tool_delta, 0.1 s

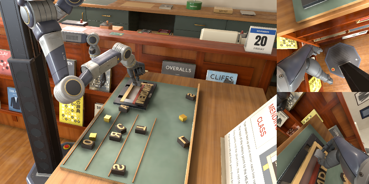R 10 583 1093, 26 97 -4, 26 -3 96, 12, tips 15 28 124, 15 64 125, 6 45 63, -10 42 56, -22 41 51. L -248 655 1224, -53 82 -19, -84 -54 2, 96, tips 15 12 123, 21 -106 124, 4 -106 125, -13 -107 122, -28 -104 102. Base. Camera 645, 1 51 86, 100 -3 0

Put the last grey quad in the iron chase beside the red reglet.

R501500504500500500488t501510497i501491498m500499501r499500501l501499501 L500501500500500500500 B500500500
